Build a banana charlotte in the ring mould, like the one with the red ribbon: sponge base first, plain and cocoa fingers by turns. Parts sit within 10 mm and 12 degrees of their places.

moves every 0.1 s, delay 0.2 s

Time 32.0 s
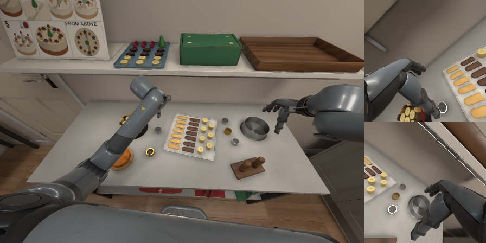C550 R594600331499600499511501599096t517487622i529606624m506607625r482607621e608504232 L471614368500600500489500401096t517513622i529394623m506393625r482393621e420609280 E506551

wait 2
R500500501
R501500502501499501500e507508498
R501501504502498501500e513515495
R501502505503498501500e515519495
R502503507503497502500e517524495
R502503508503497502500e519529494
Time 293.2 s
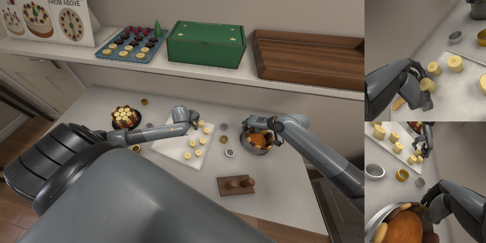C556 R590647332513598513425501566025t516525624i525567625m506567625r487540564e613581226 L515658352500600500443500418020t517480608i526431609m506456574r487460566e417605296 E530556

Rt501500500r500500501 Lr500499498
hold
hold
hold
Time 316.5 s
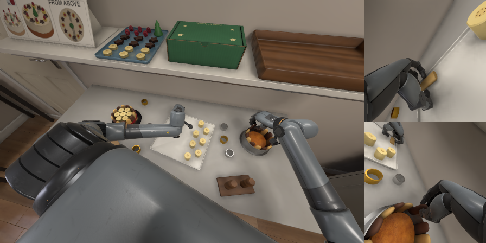C556 R597642337512596523454485587008t517533623i525559624m506557625r487540563e598604217 L491662370470593523468513406018t517478607i526430609m506456575r487460566e415598303 E530556

R497511501496500498500 L492501486498500501500
R498508500497500499500 L493501487
R499504500 L495501491501500500500
L498500496502500499500
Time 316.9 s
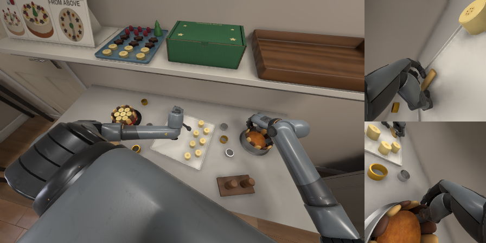C556 R596647337515597518454491588008t517533623i525559624m506557625r487540563e597604220 L487663364469593521467511406018t517478607i526430609m506456575r487460566e412597302 E530556

L500501500504500498500
L501501502506500497500
L501501502505500497500
hold
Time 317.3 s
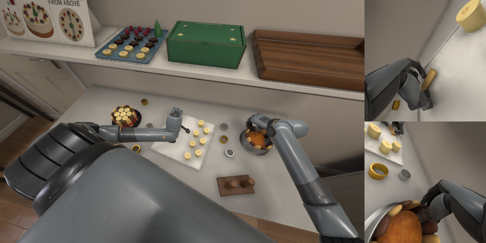C556 R596647337514597518454491588008t517533623i525559624m506557625r487540563e597604220 L487663365472592527468518407018t517478607i526430609m506456575r487460566e410598300 E530556

L500502500
hold
Lt501501501
hold
Rt500502500m500498499 L500502500500499500500t502501501
Rt500501500m500499500 L503501500498495501500
Rt500499500i500501500m500501500 L506501499497490501500
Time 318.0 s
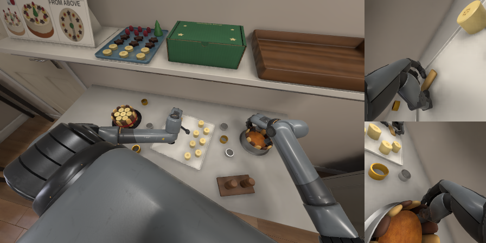C556 R596647337514597518454491588008t517533624i525559624m506557625r487540563e597604220 L488663365472592528470519407018t516478607i526430609m506456575r487460566e411598299 E530556

Ri500502500m500502500 L511500499495483502500
Rt500498500i500503500m500502500 L513500499494479502500e536520507
Rt500497500i500503500m500503500 L513499499494480502500
Rt500494500i501506500m500509500r500500501 L510499499495483502500
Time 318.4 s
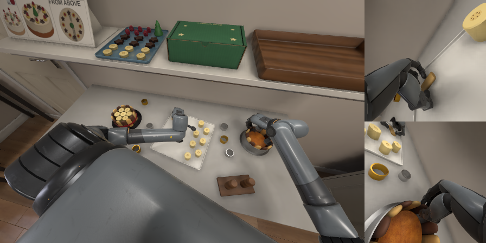C556 R596647337514597518454491588011t517532624i525561624m506559625r487540563e597604220 L491663364466593515490512401019t518478608i526430609m506456575r487460566e421605301 E530556

Rt500494500i501506500m500509499r500500502 L506501499497490501500t499500500
Rr500500503 L502503500
hold
Ri500501500
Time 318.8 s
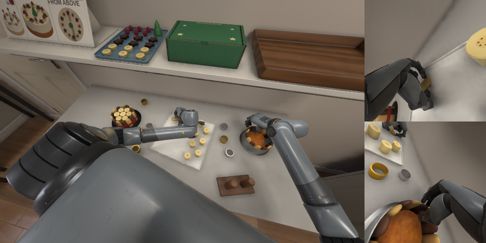C556 R596647337514597518454491588025t516526624i525567624m506568625r487540565e597604220 L494663363463593504506507400019t517478608i526430609m506456575r487460566e429608302 E530556

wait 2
R500499500 Lt500495500i500504500
R499497500
R500488500 Li499504501
R499480501498501500500 Lt500498500i499504501
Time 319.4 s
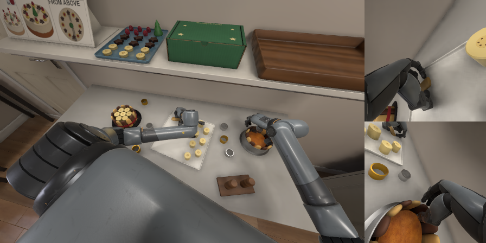C556 R596647337514597518454491588027t516525624i525568624m506569624r487540566e597604220 L494663363463593505506507400015t517476608i526432608m506456575r487460566e429608302 E530556

R494481501493503500500 Lt500502500i500500501
R488488502486506500500 Lt500501499i500501499m500500498r500500499
R480493504476511501500 Li500500499m500500497r500500497
R477495505470514503500 Lt501498499i500502499m500500497
